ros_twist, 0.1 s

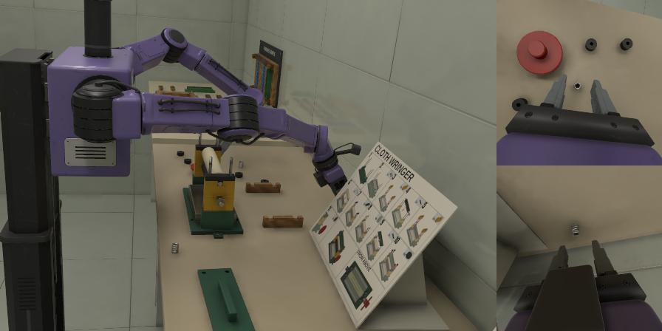R 721 -4 61, 52 0 -85, 0 100 0, 48. L 423 454 60, -52 0 -85, 0 100 0, 47. Base. Camera 146 -1285 605, 21 92 -32, 98 -19 8

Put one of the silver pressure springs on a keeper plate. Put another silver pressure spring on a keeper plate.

right_twist: {linear: {x: -0.001, y: -0.005, z: -0.079}, angular: {x: -0.01, y: 0.00, z: 0.05}}
right_gripper: {position: 0.048}
left_twist: {linear: {x: -0.002, y: 0.000, z: -0.081}, angular: {x: 0.00, y: 0.00, z: 0.00}}
left_gripper: {position: 0.047}
cmd_vel: {linear: {x: 0.000, y: 0.000}, angular: {z: 0.00}}
